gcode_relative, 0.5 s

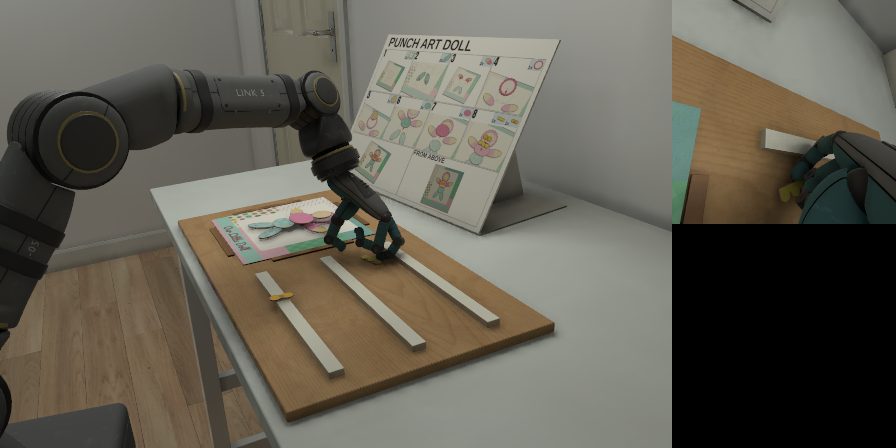R 500 215 795, -29 -5 -96, 81 -54 -22, 26, tips 13 14 91, 13 70 89, 5 36 62. Camera 334 -497 1129, 18 91 -36, 97 -22 -7

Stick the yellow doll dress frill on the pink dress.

G91 G1 X1.5 Y1.4 Z-2.2 A1.6 B-9.6 C-1.1 S33.5
M100 (index) 1.4 -4.3 2.7
